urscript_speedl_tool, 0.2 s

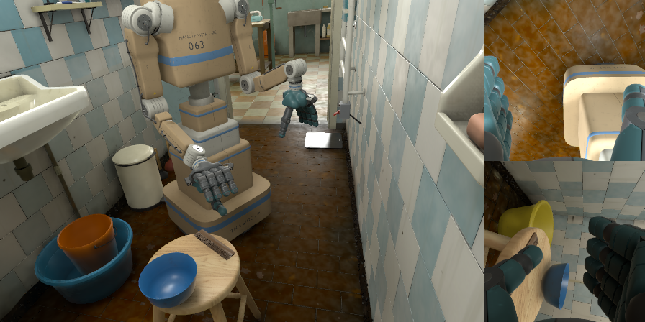R -127 585 821, 43 22 -88, 10 -98 -20, 59, tips 0 -44 180, 43 41 183, 14 41 183, -14 41 183, -43 41 183. L 201 549 1318, 0 100 0, -76 0 -65, 156, tips 0 97 180, 43 -93 183, 14 -93 183, -14 -93 183, -43 -93 183. Camera 1142, -5 47 88, 100 10 0

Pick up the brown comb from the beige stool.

speedl(in_tool([0.000, -0.085, 0.017, 0.00, 0.00, 0.00]), a=5) # right
rq_move(158) # right
set_thumb([0.000, 0.000, 0.000]) # right
set_index([0.000, 0.000, 0.000]) # right
set_middle([0.000, 0.000, 0.000]) # right
set_ring([0.000, 0.000, 0.000]) # right
set_little([0.000, 0.000, 0.000]) # right
speedl(in_tool([-0.001, -0.002, 0.093, 0.00, 0.00, 0.00]), a=5) # left
rq_move(0) # left
set_thumb([0.000, 0.000, 0.000]) # left
set_index([0.000, 0.000, 0.000]) # left
set_middle([0.000, 0.000, 0.000]) # left
set_ring([0.000, 0.000, 0.000]) # left
set_little([0.000, 0.000, 0.000]) # left
